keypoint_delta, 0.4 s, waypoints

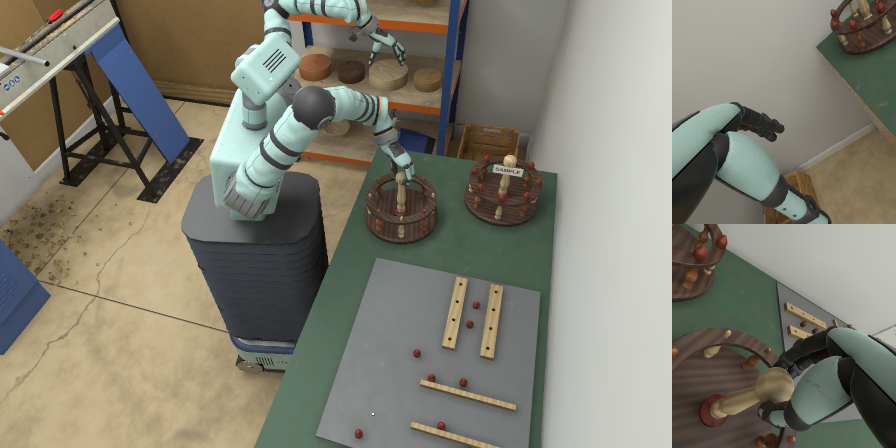R 106 967 1012, -1 100 0, 59 1 -81, 28, tips 11 19 104, 20 60 105, 5 59 105. L 92 868 1440, 0 100 0, -99 0 10, 81, tips 13 10 103, 18 -89 104, 3 -90 105. Base. Camera 2014, -6 75 66, 100 8 0

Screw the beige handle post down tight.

R500500500499499504505499493t499497500i501503500m500504500 L500500499500499500500500500 B500500500
